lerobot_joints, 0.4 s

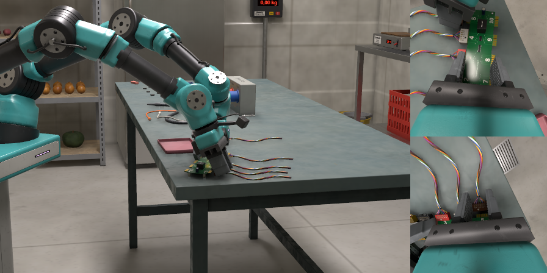R joints -10 62 69 -37 33 -154, 862 -131 24, 41 5 -91, 14 -99 1, 29. L joints -11 64 61 42 47 74, 785 -35 28, 15 -78 -61, -99 -10 -12, 51. Camera 1399 -1727 487, -34 92 -22, 94 35 1
{"right_j1.pos": -9.9, "right_j2.pos": 61.6, "right_j3.pos": 68.8, "right_j4.pos": -37.1, "right_j5.pos": 32.9, "right_j6.pos": -154.1, "right_grip.pos": 31, "left_j1.pos": -10.8, "left_j2.pos": 64.1, "left_j3.pos": 60.7, "left_j4.pos": 41.8, "left_j5.pos": 46.9, "left_j6.pos": 74.3, "left_grip.pos": 54}

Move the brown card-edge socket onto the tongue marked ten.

{"right_j1.pos": -10.3, "right_j2.pos": 60.8, "right_j3.pos": 68.2, "right_j4.pos": -36.1, "right_j5.pos": 34.1, "right_j6.pos": -155.1, "right_grip.pos": 19, "left_j1.pos": -10.7, "left_j2.pos": 64.6, "left_j3.pos": 60.5, "left_j4.pos": 41.7, "left_j5.pos": 47.1, "left_j6.pos": 74.0, "left_grip.pos": 40}
